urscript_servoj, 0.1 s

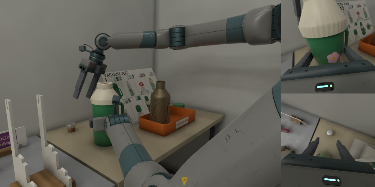R joints 85 37 -89 67 83 -65 40, 835 -297 179, 36 14 -92, -13 -97 -20, 75. L joints 35 -2 -53 76 -153 23 -1, 704 -258 91, 59 -77 -24, -80 -61 0, 109. Torso joints 733. Camera 295 502 387, 31 -93 -21, -95 -31 0
servoj([1.4893, 0.6468, -1.5450, 1.1706, 1.4530, -1.1306, 0.7028]) # right
rq_move(106) # right
servoj([0.6096, -0.0310, -0.9196, 1.3342, -2.6625, 0.4035, -0.0210]) # left
rq_move(38) # left
set_torso([0.733])

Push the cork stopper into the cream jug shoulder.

servoj([1.3818, 0.5689, -1.5142, 0.9752, 1.4780, -0.9279, 0.1254]) # right
rq_move(116) # right
servoj([0.6110, -0.0318, -0.9204, 1.3319, -2.6612, 0.4039, -0.0211]) # left
rq_move(58) # left
